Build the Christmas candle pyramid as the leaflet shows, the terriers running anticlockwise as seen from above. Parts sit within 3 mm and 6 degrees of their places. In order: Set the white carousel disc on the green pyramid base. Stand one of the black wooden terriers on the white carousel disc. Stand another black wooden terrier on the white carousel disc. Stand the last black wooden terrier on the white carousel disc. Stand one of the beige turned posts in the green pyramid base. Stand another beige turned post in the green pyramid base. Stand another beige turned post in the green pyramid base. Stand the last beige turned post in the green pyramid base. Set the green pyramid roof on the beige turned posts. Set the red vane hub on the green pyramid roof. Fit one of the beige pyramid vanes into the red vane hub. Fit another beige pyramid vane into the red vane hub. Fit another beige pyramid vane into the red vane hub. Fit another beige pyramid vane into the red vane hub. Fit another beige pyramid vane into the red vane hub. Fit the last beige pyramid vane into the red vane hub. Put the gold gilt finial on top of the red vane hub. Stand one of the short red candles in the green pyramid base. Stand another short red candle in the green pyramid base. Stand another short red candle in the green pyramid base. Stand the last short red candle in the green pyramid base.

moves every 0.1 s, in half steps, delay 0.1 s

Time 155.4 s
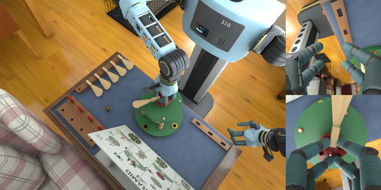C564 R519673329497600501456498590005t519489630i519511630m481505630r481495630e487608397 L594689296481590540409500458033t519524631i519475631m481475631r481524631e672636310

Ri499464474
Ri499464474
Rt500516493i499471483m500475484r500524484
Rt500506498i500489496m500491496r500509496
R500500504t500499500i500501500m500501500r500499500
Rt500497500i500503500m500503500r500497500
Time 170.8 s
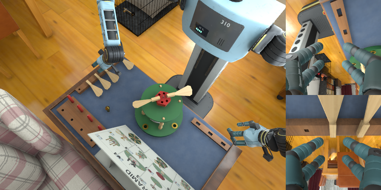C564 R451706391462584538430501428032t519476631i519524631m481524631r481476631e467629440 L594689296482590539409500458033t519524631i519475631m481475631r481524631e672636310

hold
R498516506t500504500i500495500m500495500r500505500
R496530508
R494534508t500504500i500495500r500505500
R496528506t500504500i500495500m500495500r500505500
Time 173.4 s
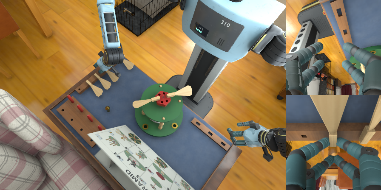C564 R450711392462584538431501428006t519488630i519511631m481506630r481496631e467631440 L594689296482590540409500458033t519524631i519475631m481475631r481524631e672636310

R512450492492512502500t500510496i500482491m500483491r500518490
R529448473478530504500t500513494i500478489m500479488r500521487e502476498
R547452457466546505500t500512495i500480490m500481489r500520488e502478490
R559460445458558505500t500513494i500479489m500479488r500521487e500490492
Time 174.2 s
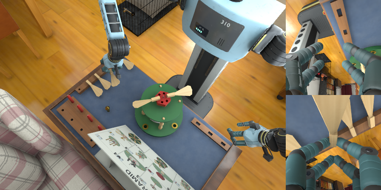C564 R464696378474594523406480474005t519489629i519511630m481506630r481496630e467626440 L594689296482590540409500458033t519524631i519475631m481475631r481524631e672636310

R551474453464570493500t500521489
R551474455466572491500
R549472455468572489500m500468477
R549472457470572487500
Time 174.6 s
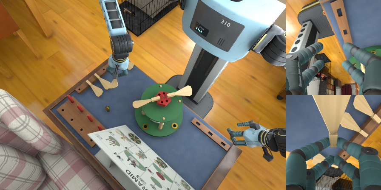C564 R473692370485598510404483521005t519489629i519511630m481506630r481496630e467626438 L594689296482590540409500458033t519524631i519475631m481475631r481524631e672636310

R547472457472574485500
R547470459474574483500e502492492
R547470459476574480500
R547468459480574478500
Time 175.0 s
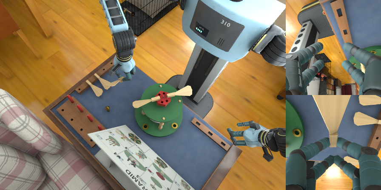C564 R482687361496600498422499562005t519489629i519511630m481506630r481496630e467625437 L594689296482590540409500458033t519524631i519475631m481475631r481524631e672636310

R547466459481574474500
R547466461485574472500
R547464461487574470500
R547462461489574468500
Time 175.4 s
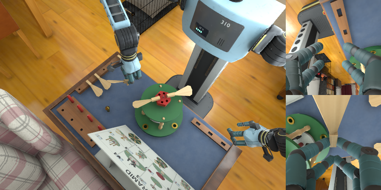C564 R491681354508599486458516590005t519489629i519511630m481506630r481496630e468624436 L594689296481590540409500458033t519524631i519475631m481475631r481524631e672636310

R549462461491572466500
R551460461495572464500e502490484
R553458459497570464500e504486478
R553456457501570462500e504486476
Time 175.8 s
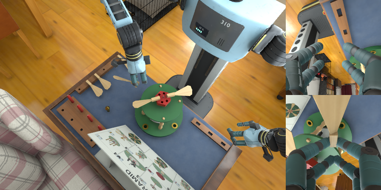C564 R500674346519595476505523597005t519489629i519511630m481506630r481496630e468624433 L594689296481590539409500458033t519524631i519475631m481475631r481524631e672636310

R557454455503568460500e505488470
R561450453505568458500e507486464
R565452451507564458500e509484460
R561466455507554462500
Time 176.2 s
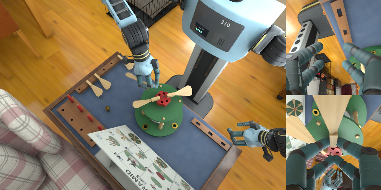C564 R510666337530590468549514586005t519489629i519511630m481506630r481496630e469621428 L594689296482590540409500458033t519524631i519475631m481475631r481524631e672636310

R549486463507540470500
R530502477504522482500
R514510492
R504510500t500515493i500472484m500474484r500526483
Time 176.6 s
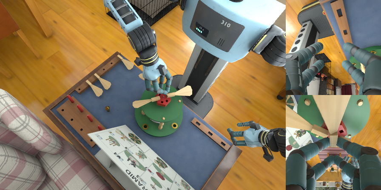C564 R519663330537586464569501573005t519489629i519511630m481506630r481496630e470619422 L594689296481590540409500458033t519524631i519475631m481475631r481524631e672636310

R500506504t500509497i500481490m500483491r500518490
Rt500508498i500483492m500485493r500516492
Rm500485492
Rt499509496i500484492r500516491
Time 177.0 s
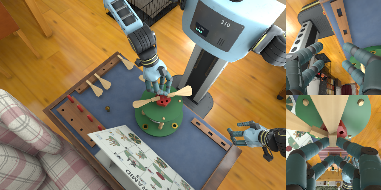C564 R519664330537586464569501573006t519488631i519511630m481507630r481496631e470620422 L594689296481590540409500458033t519524631i519475631m481475631r481524631e672636310

hold
hold
R500498504
R500498506
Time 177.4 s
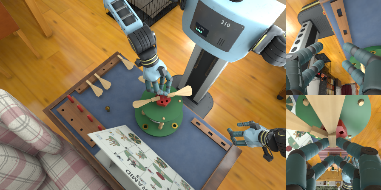C564 R519664330537586464569501573006t518488630i519510630m481507630r481496631e470620422 L594689296481590540409500458033t519524631i519475631m481475631r481524631e672636310

hold
hold
hold
R498500502502504500500
R498502504502508500500
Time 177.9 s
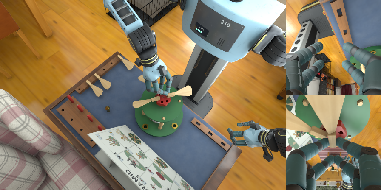C564 R519664331537586464569501573006t518488630i519510630m481507630r481496631e470620422 L594689296481590540409500458033t519524631i519475631m481475631r481524631e672636310

R498504504502510500500
R498504504502510500500
R500504504
R500506504
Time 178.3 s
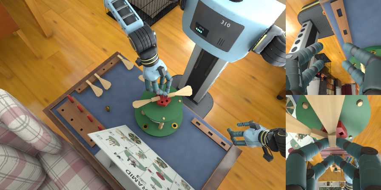C564 R518665331535586463572500569006t518488630i519510630m481507630r481496631e470620422 L594689296481590540409500458033t519524631i519475631m481475631r481524631e672636310

R500506504
R500506504
R500506504
R500508502
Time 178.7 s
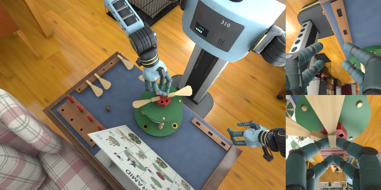C564 R518666331535586463573499568006t518488630i519510630m481507630r481496631e470620422 L594689296481590540409500458033t519524631i519475631m481475631r481524631e672636310

R500510502
R500514502
R500518502
R500518504
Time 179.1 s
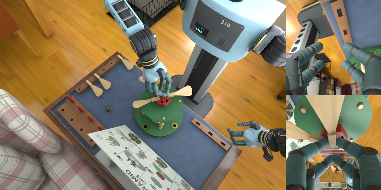C564 R518668331535586463573499568006t518488630i519510630m481507630r481496631e470621422 L594689296481590540409500458033t519524631i519475631m481475631r481524631e672636310

R500512504
hold
Rt501510496i499485493
hold
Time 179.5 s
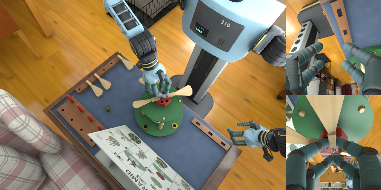C564 R518670331535586463573499568006t518488630i519510630m481507630r481496631e470622422 L594689296481590540409500458033t519524631i519475631m481475631r481524631e672636310

Ri499485493
Rt500513494i499481490m500481489r500520488
Rt500510496i499484493m500484492r500516491
Rt500503499i500494498m500494498r500506498
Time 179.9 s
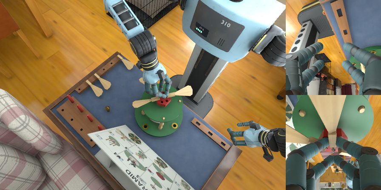C564 R518670331535586463573499568006t519488630i519510630m481507630r481496631e470622422 L594689296481590540409500458033t519524631i519475631m481475631r481524631e672636310

Rt500499500i500501500m500501500r500499500
R500498502t500497500i500503500m500503500r500497500
R500496502t500496500i500504500m500504500r500496500
R498478506t500497500
